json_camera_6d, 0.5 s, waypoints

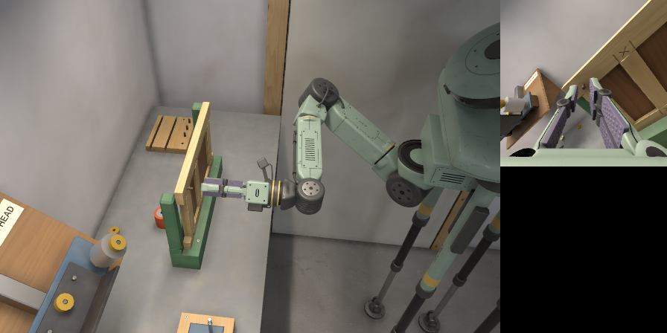R -100 52 1045, -99 -9 7, 7 0 100, 20. Base. Camera 1059, 1 -71 -71
{"arm": {"position": [-0.100, 0.052, 1.045], "rotation": [0.087, -0.996, -0.005, 0.068, 0.001, 0.998], "gripper": 0.020}, "base": [0.000, 0.000, 0.000]}

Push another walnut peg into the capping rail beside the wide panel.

{"arm": {"position": [-0.075, 0.003, 1.182], "rotation": [-0.345, -0.938, -0.040, 0.344, -0.165, 0.924], "gripper": 0.020}, "base": [0.000, 0.000, 0.000]}
